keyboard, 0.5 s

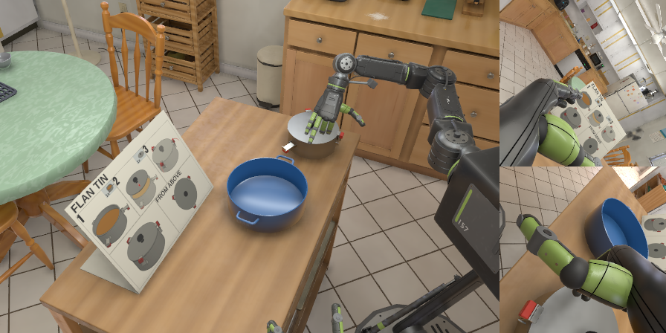R 257 918 1135, -7 99 9, -38 5 -92, 0, tips 115 41 51, 21 47 121, 5 48 119, -17 145 98, -39 123 85. L 98 719 371, -27 -9 96, 96 -6 26, 96, tips 15 12 123, 21 -106 124, 4 -106 125, -13 -107 122, -28 -104 102. Base. Camera 1031, 0 69 72, 100 0 0

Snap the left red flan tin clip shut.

R> a110 f4 s19 k1 e17 l6
